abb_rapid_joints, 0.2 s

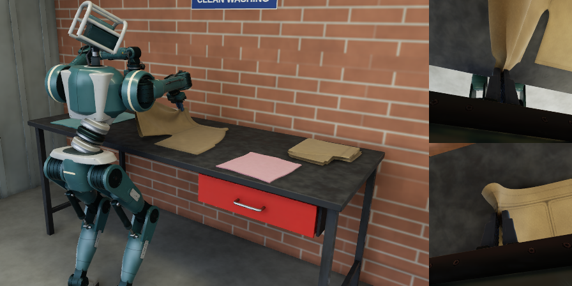R joints 94 11 -103 56 73 -67 63, 685 -93 900, 48 -10 -87, -20 -98 0, 8. L joints 112 15 -84 110 -66 93 -95, 318 -7 1040, 0 0 -100, -20 -98 0, 4. Torso joints 330. Base. Camera -1366 -1130 1377, 89 35 -29, 37 -93 3
T_ROB_R: MoveAbsJ [93.6,10.7,-102.9,56.2,73.4,-66.5,63.2], vmax, fine, tool0;
T_ROB_R: g_MoveTo 7.5;
T_ROB_L: MoveAbsJ [112.3,15.4,-84.3,109.5,-65.9,93.4,-95.5], vmax, fine, tool0;
T_ROB_L: g_MoveTo 3.7;
Set_torso [330.4];
Set_base [0.0,0.0,0.0];

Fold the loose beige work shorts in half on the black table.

T_ROB_R: MoveAbsJ [93.6,10.8,-102.9,56.4,73.4,-66.5,63.3], vmax, fine, tool0;
T_ROB_R: g_MoveTo 5.8;
T_ROB_L: MoveAbsJ [112.3,15.3,-84.3,109.4,-65.8,93.4,-95.5], vmax, fine, tool0;
T_ROB_L: g_MoveTo 0.0;
Set_base [-1.6,-6.3,0.0];
